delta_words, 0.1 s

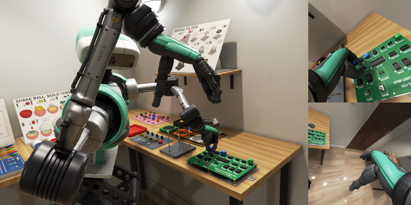R 54 102 471, 0 100 -1, 100 0 6, 96, tips 15 -12 123, 21 106 124, 4 106 125, -13 107 122, -28 104 102. L 210 436 928, 3 100 3, -74 4 -67, 3, tips 15 -34 124, 16 -61 126, 7 -44 67, -10 -43 59, -22 -41 54. Base. Camera 486, -2 21 98, 100 9 0

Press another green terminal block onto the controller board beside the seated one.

R right 0 L up 13 away 1 close 1t500499499i500501500m500500504r500503504l500500504 B500500500
